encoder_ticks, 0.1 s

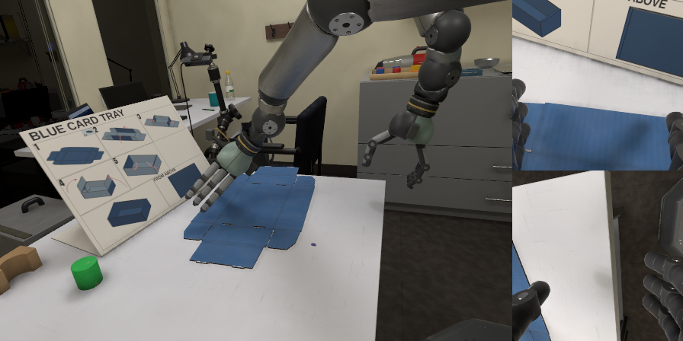R joints 116 -6 -129 134 -55 -22 41, 364 -35 818, 34 1 -94, -94 -1 -34, 90, tips 0 -56 145, 23 52 147, 0 52 147, -23 52 147. L joints 90 8 -125 65 -46 -29 -111, 778 124 798, 68 18 -71, 20 -98 -6, 126, tips 0 76 145, 23 -74 147, 0 -74 147, -23 -74 147. Torso joints 679. Base. Camera 344 723 1127, 41 -83 -37, -91 -41 -9
3362,1975,577,3568,1424,1797,2509,90,0,-56,145,23,52,147,0,52,147,-23,52,147,3073,2143,628,2787,1526,1714,784,126,0,76,145,23,-74,147,0,-74,147,-23,-74,147,679,0,0,2048

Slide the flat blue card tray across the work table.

3337,1970,576,3572,1405,1768,2499,88,0,-56,146,23,51,147,0,51,147,-23,51,147,3071,2143,627,2785,1528,1714,782,126,0,76,145,23,-74,147,0,-74,147,-23,-74,147,680,0,0,2048
